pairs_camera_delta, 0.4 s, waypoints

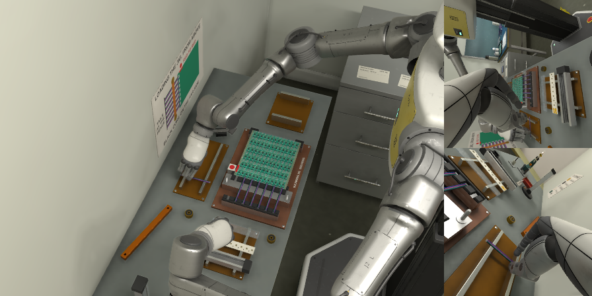R -102 84 1776, -26 61 75, -30 69 -66, 5, tips 16 35 134, 17 66 135, 7 47 80, -11 43 71. L -33 227 1441, -29 4 96, -90 32 -29, 2, tips 16 -37 134, 17 -65 135, 7 -47 80, -11 -43 71. Base. Camera 1465, 1 -64 -77

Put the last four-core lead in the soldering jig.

R: position x=+0 y=+8 z=+9 grip=+1 thumb thumb_x=+0 thumb_y=+0 thumb_z=+0 index index_x=+0 index_y=+1 index_z=+0 middle middle_x=+0 middle_y=+0 middle_z=+0 ring ring_x=+0 ring_y=+0 ring_z=+0 | L: grip=+1 thumb thumb_x=+0 thumb_y=+0 thumb_z=+0 index index_x=+0 index_y=+0 index_z=+0 middle middle_x=+0 middle_y=+0 middle_z=+0 ring ring_x=+0 ring_y=+0 ring_z=+0 | base forward=+0 left=+0 turn_left=+0.0
